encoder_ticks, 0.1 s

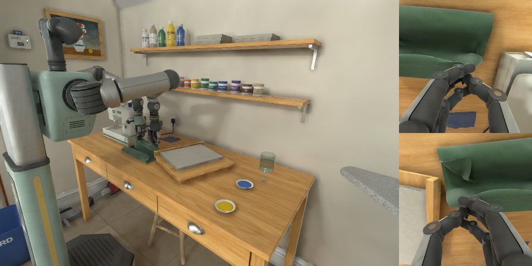R joints 102 15 -112 97 -71 9 82, 514 -47 95, 1 -1 -100, 2 100 -1, 0, tips 0 -6 144, 23 -3 143, 0 11 148, -23 -7 143. L joints 104 26 -115 102 -69 8 73, 519 129 95, 0 0 -100, 2 100 0, 0, tips 0 5 144, 23 7 143, 0 -10 150, -23 8 143. Torso joints 668. Base. Camera -264 -1041 551, 74 60 -30, 64 -77 3
3211,2219,778,3148,1244,2147,2982,0,0,-6,144,23,-3,143,0,11,148,-23,-7,143,3234,2349,741,3207,1258,2142,2879,0,0,5,144,23,7,143,0,-10,150,-23,8,143,668,0,0,2048

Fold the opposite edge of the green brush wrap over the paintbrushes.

3239,2231,768,3266,1264,2136,3081,0,0,7,137,23,-3,143,0,-3,143,-23,-7,142,3242,2384,755,3328,1247,2114,2959,0,0,-10,136,23,8,142,0,7,143,-23,9,142,666,0,0,2048
